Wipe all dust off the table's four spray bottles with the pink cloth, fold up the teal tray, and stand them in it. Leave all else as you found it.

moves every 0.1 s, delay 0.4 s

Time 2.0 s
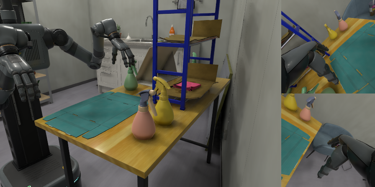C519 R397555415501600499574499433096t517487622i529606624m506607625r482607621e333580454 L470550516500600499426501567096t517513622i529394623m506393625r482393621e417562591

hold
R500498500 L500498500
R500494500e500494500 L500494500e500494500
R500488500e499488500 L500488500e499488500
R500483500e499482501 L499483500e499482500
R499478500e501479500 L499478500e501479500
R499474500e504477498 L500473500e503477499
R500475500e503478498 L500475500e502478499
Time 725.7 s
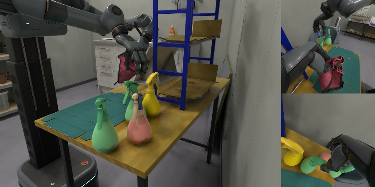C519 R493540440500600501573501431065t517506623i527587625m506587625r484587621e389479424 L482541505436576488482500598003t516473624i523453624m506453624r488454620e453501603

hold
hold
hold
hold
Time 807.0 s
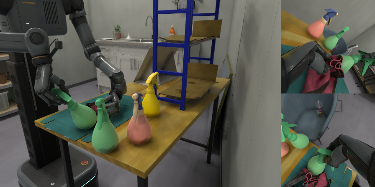C519 R428563416550581531464553423011t518528624i524557626m506554624r487547619e323504409 L452587441427519435432484572001t513471623i523454623m506453624r488457618e423541557

L511496489500507495500
L509501490499506497500
L500506497500501500500
L490504506500494504500
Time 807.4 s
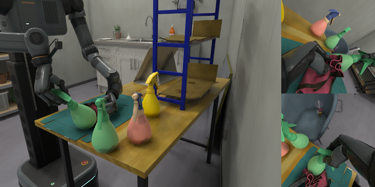C519 R427563417550581532464553423011t518528623i524557626m506554624r487548619e323504409 L449586443430516430428481567001t513471623i523454623m506452625r488457618e419542562

L487499508500492505500
R500505503 L496495500500498501500
L507494492499505497500
L511500489499507496500
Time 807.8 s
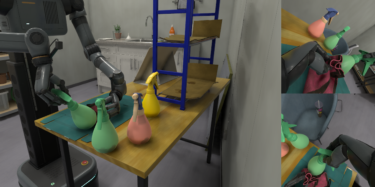C519 R428563416550581532464553423011t518528623i524557626m506554624r487548619e323504409 L451587442429518432430483569001t513471623i523454623m506452625r488457618e421542560

L506505493
L493505502500496503500
L485502509500491506500
L488501507
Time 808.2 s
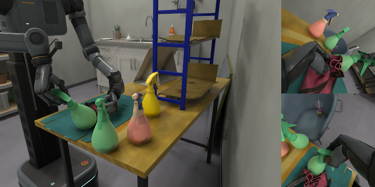C519 R428563417550581531464552423011t518529623i524557626m506554624r487548619e323504409 L451586442428518433431484570001t513471623i523454623m506453625r488457618e421542560

L495500501
hold
hold
hold
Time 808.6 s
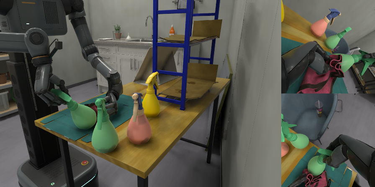C519 R427563417550581532464553423011t517529623i524557626m506554624r487548619e323504409 L449587444431516429427481566001t513471623i523454623m506452625r488457619e418543562

R500501503 L503498503
R500497502 L508496507
R503492504498500502500t503537484m500494498r500494497 L513493512t507468487i499517491m500510494
R507486507496500504500 L515490516t506475492i499513494m500508496r500499501
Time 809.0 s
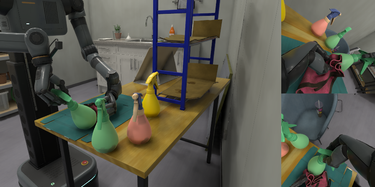C519 R428563416550581532464553423011t518529623i524557626m506554624r487548619e323504409 L449587443431516429427481566001t513471623i523454623m506452625r488457619e417543562

R511480512493500506500 L516488518t505482495i499509496m500506497r500498501
R515474515490498508500 L516488517t505483495i499508496r500498501
R523459519485489510500 L513490513
R530446523480480510500e558481497 L509493509
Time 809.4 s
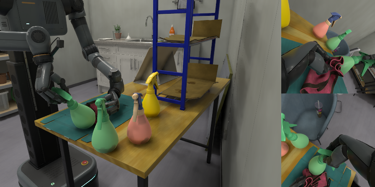C519 R429560418547583529463549421011t517529623i524557626m506555625r487548620e326504408 L453585448431515429427481566002t513471623i523454623m506452625r488457619e419542566

R533441526479475511500e562472499 L505496505
R532443526480474512500e559457499
R524451519485474509500e540446496
R516462509492475505500m500493497e515447493 Lt505483496
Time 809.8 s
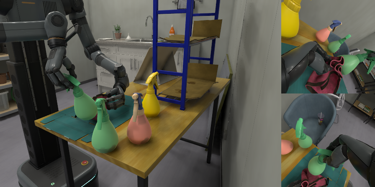C519 R437544426532593515470525408011t517529623i524557626m506555625r487549620e346500407 L459580454431515429428481566002t513472623i523454624m506452625r488455620e421541571

R507479501498481502500e499461493 L499500500
R502492498500487500500 L499500499500499500500
R501498499501493500500
hold
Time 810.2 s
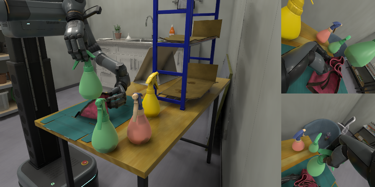C519 R448523434516599502506501400011t517529623i524557626m506555625r487549620e363480406 L460580454431515429428481566002t513472623i523453624m506452625r488455620e421541571

L500500501
R499500500
hold
hold
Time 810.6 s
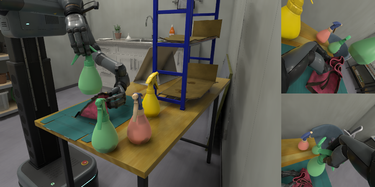C519 R448522433515599504518501402011t517529623i524557626m506555625r487549620e361475404 L459580454432515429427481566002t513471623i523453624m506452625r488455620e421542571

R500499500
hold
R497500498501502498500
R491502493505506495500
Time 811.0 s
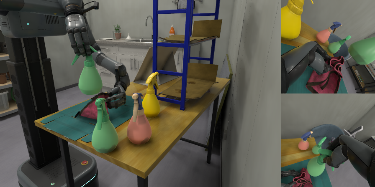C519 R448522433515599504518501402011t517529623i524557626m506555625r487549620e361476404 L459580454432515429427481566002t513471623i523453624m506452625r488455620e420542571

R483508487510510492500
R475518480515515489500 L498500499
R470530476519518488500e444511493
R469539476521518488500e441507497 L499499499
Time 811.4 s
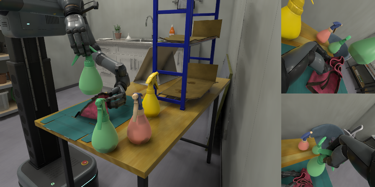C519 R447522432519598506514504401011t517529623i524557626m506555625r487549620e358477403 L459580454432515428427481566002t513471623i523453624m506452625r488455620e420542571

R470547477522518489500 L500499499
R470556478523518490500
R473557480522516492500 L499500500
R480547485517511494500
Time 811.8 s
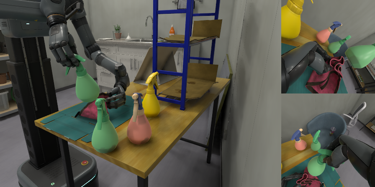C519 R436534423538589524493529405011t517529623i524557626m506555625r487549620e336481400 L459580454432515429427481566002t513471623i523453624m506452625r488455620e420541571

R486535489512507496500 L499500500
R491523493507503497500e491502503 L500500500
R495515496504501497500e495501502 L500500500
R498511499e498502501 L499500500
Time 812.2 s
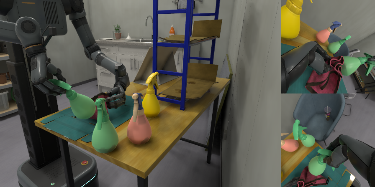C519 R426557415555574539479558421011t517529623i524557626m506555625r487549620e318486403 L459580453432515429427481566002t513471623i523453624m506452625r488455620e420541571

R500508501 L496503497
R501506501 L492508492
R500505501i498478490m500492496r501493496 L488510488
R500504501 L486507486t505481495i499510496
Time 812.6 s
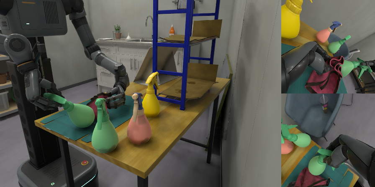C519 R424564413559569543478564426011t517529623i524557626m506555625r487549620e315486404 L459580453432515429427481566002t513471623i523453624m506452625r488455620e420541571

R500503501 L486504486t505478493i499512495m500507496
L487503487
R501502502 L489503489t505483495i499508496m500506497
L491502490
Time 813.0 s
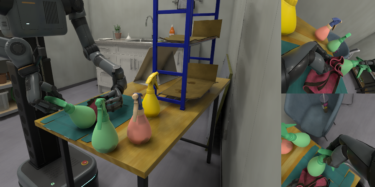C519 R424567413559569543479564426011t517529623i524557626m506555625r487548619e316488404 L455583450432515429427481566002t513471623i523453624m506452625r488455620e419542568

L494501493
Lt505479494i499511495m500507497
R501502502 L496500496500501501500t505476492i499513494m500507496r500501500
Lt506473490i499515493m500508495
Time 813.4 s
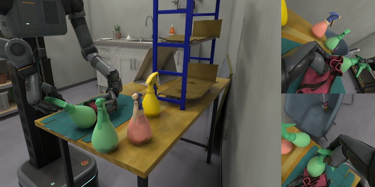C519 R424567413559568543479564426011t517529623i524557626m506555625r487548619e316488404 L449585444432515428427481565002t513471623i523453624m506452625r488455620e417543564

Lt507469488i499516492m500509495r500502499
Lt507468487i499517491m500510495
L496499499500499501500t507465485i498519490m500511494
L492498504499496502500
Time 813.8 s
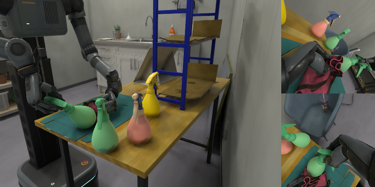C519 R424567413559569543479564426011t517529623i524557626m506555625r487548619e316488404 L449585444432515429427480566002t513471623i523454624m506452624r488455620e417543564

L491498507499495503500
L499499502500501500500
L509499494500507496500
L514499488500509494500
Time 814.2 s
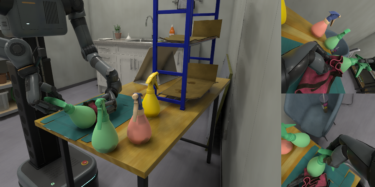C519 R424567413559569543479564426011t517529623i524557626m506555625r487548619e316488404 L448584445433514427426480564001t513471623i523454623m506452625r488457619e415543566

L513500486500510494500t506473490i499514493m500509495r500499500
L511499485499510494500t506470489i499516492
L507498488499507496500t507467487i499518491m500510495r500501500
L498498498500500500500t507465485i498519490m500511494r500501500
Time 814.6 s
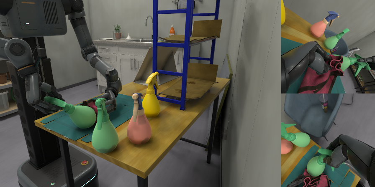C519 R424567413559568543478564426011t517529623i524557626m506554625r487548619e316488404 L450584443429517431429482569001t513471623i523454623m506452624r488457619e419542563

L490498507501494504500
L485499511501491506500
L483501511500490506500
L483502510499490506500
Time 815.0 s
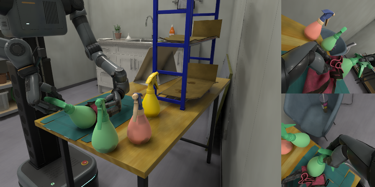C519 R424567413559568543478564427011t517529623i524557626m506555625r487548619e316488404 L453584439424520438435487575001t514471623i523454623m506453625r488457619e426540556

L486503506499492505500
L498502500500500501500
L509502494500507497500
L514501489500509495500
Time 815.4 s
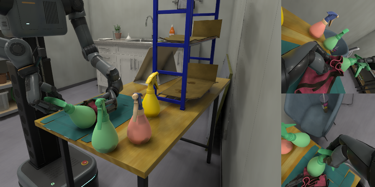C519 R424567413559569543479564426011t517529623i524557626m506555625r487549619e316488404 L449583444432516429427481566001t513471623i523454623m506452625r488457619e418542564

L513501486500510494500
L511500484499510494500
L506498487499507496500
L498497497500500500500
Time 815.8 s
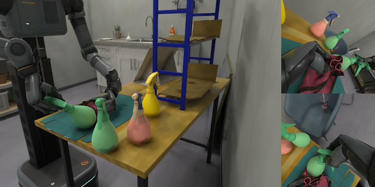C519 R424567413559569543478564426011t518529623i524558626m506554625r487548619e316488404 L450584443429517431430482569001t513471623i523454623m506453625r488457619e419542562

L490497507501494504500
L485498511500490506500
L483500511500490506500
L482503510499490506500
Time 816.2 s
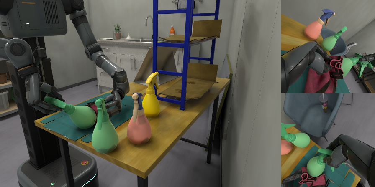C519 R424567413559569543478564427011t518529623i524558626m506555625r487548619e316488404 L453584440424520438435486575001t514471623i523454623m506453624r488457619e425540556

L486504506499492505500
L499501500500500501500
L509499493500507497500
L513499488500509495500
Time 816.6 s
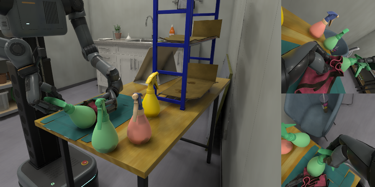C519 R424567413559569543479564426011t517529623i524557626m506555625r487549619e316488404 L448584445433515428426480565001t513471623i523454623m506452625r488457619e415543566

L513499486500510494500
L511499485499510494500
L507499487499507495500
L499499497500501499500
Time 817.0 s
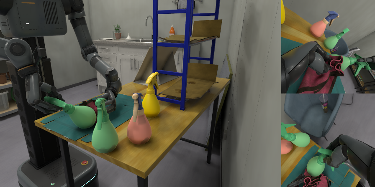C519 R424567413559569543479564426011t517529623i524558626m506555625r487548619e316488404 L449584444430516430429481567001t513471623i523454623m506453625r488457619e417543565

L492499504500496503500
L492499504500496503500
hold
hold
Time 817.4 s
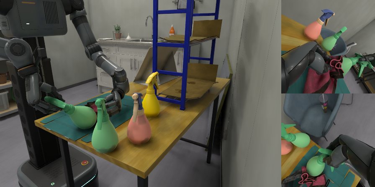C519 R424567413559569542478564427011t518529623i524558626m506554625r487547619e316488404 L453584439424521439436487575001t514471623i523454623m506453624r488457619e426540556

hold
hold
R500498502 L501499503
R501494502 L506496507
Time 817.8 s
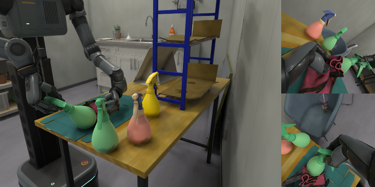C519 R424567413559569542479564426011t517529623i524558626m506555625r487548619e316488404 L452583441426519435433485572001t514471623i523454623m506453625r488457619e423541559

R503489503498500502500 L512492511
R506484505496500504500 L516490515t506471489i499515492m500509495r500499500
R511477511493500507500t502536484r500495497 L518488516t505478493i499511495m500507496r500498501
R517469517489498510500 L517487515t505484495i499508496m500505497
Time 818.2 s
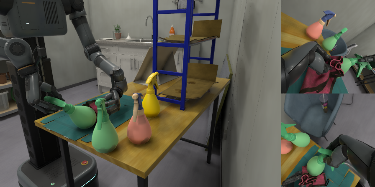C519 R424567413559569543479564427011t517529623i524558626m506555625r487548619e315488404 L452583442426519436433485573001t514471623i523454623m506452625r488457619e423541559

R525453522481491511500 L514489512
R533438527475483512500e560490494 L510492509
R537434529474479513500e570483498 L505496505
R536438529476478514500e571479505
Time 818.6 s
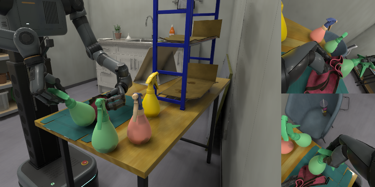C519 R427559416553576537474556421011t517529623i524558626m506555625r487548619e320488403 L459579448426519436433485573002t514471623i523453624m506452625r488456619e425540563

R532449526479478513500e560478509
R526461520484478511500e545477510
R515480510491483507500 L499499500
R506492502497488502500
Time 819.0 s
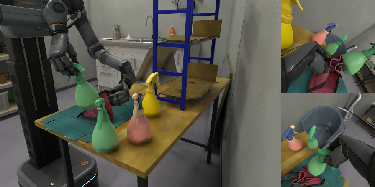C519 R441532428527595513492516402011t517529623i524558626m506555625r487549619e351482402 L463576451426519436433485573002t514472623i523453624m506452624r488455620e427540566

R500499498500494499500
R499499499501498499500
Rt503536484m500491495r500495497
R500499501
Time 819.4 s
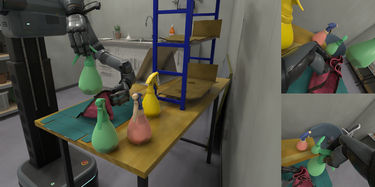C519 R448522434515599503516500401011t517529623i524558626m506555625r487549619e362476405 L463576451426519436433485573002t514472623i523453624m506452624r488455620e427540567

hold
L500500500
hold
hold
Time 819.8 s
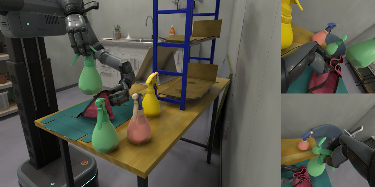C519 R448522433515599504518501402011t517529623i524558626m506555625r487549619e361476404 L463576451426519436433485573002t514472623i523453624m506452624r488455620e427540567

hold
R502506494500493505500 L496500504500499500500
R505515486501486510500 L492501508500499501500
R508525479502478515500 L490503510500499501500
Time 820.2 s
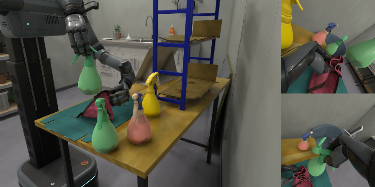C519 R448522433515599504518501402011t517529623i524558626m506555625r487549619e361476404 L463576451426519436433485573002t514472623i523453624m506452624r488455620e427540566

R512530477503473517500 L490502509500499501500
R519529483503475513500 L490502509
R527525494502480506500e517504507 L491503510500499501500
R535520508502486499500 L491502510
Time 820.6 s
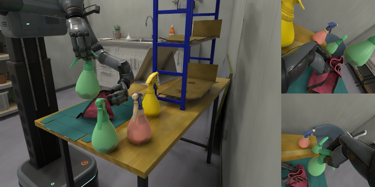C519 R450528428500600506536506407011t517529623i524558626m506555625r487550619e360475404 L460576453427518435432484572002t514472623i523453624m506452624r488455620e424540570

R542514518502491492500 L491501510500499501500
R545512523503494488500 L490501510
R546513524503495487500 L490500510500499501500
R547514525503495487500e525516520 L490500510
